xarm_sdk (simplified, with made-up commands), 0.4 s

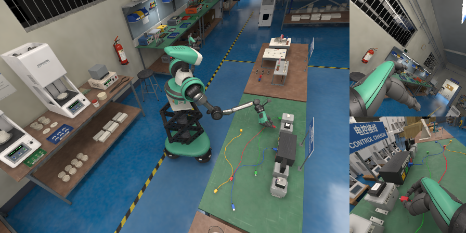R 591 -564 43, 55 -49 -68, -69 -72 -4, 1, tips 15 37 123, 16 60 124, 7 45 63, -10 43 56, -22 42 51. L 382 528 465, 70 71 -7, 64 -66 -39, 96, tips 15 12 123, 21 -106 124, 4 -106 125, -13 -107 122, -28 -104 102. Base. Camera -220 -1324 1170, 7 73 -68, 95 -26 -18
right.set_servo_cartesian([591.2, -563.9, 42.8, -176.8, -47.2, -45.9])
right.set_gripper_position(6)
right.move_thumb(15.0, 36.7, 122.7)
right.move_index(16.2, 59.8, 124.2)
right.move_middle(6.5, 44.9, 63.0)
right.move_ring(-10.1, 42.6, 56.0)
right.move_little(-22.0, 42.0, 51.0)
left.set_servo_cartesian([382.5, 528.4, 465.1, -100.6, -66.9, -34.6])
left.set_gripper_position(850)
left.move_thumb(15.0, 12.0, 123.1)
left.move_index(21.1, -105.7, 124.2)
left.move_middle(3.9, -106.2, 125.3)
left.move_ring(-12.6, -106.9, 121.5)
left.move_little(-28.1, -104.4, 102.2)
base.move(0.0, 0.0, 0.0)

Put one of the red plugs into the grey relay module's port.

right.set_servo_cartesian([597.5, -570.2, 41.2, -176.5, -46.7, -50.1])
right.set_gripper_position(0)
right.move_thumb(20.8, 73.3, 102.0)
right.move_index(24.1, 22.1, 101.1)
right.move_middle(6.5, 44.5, 63.1)
right.move_ring(-10.5, 42.1, 56.4)
right.move_little(-21.6, 42.1, 51.2)
left.set_servo_cartesian([381.9, 528.5, 465.2, -100.6, -66.9, -34.6])
base.move(0.0, 0.1, 0.0)
